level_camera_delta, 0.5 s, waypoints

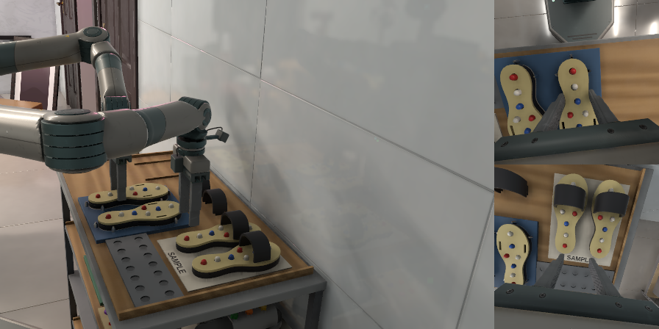R -102 591 1106, 0 100 0, 44 0 -90, 60. L -341 673 1374, 0 100 0, -50 0 87, 58. Base. Camera 726, 3 38 93, 100 -7 0

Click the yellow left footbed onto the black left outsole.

R500500500 L499521500500500500490 B500500500
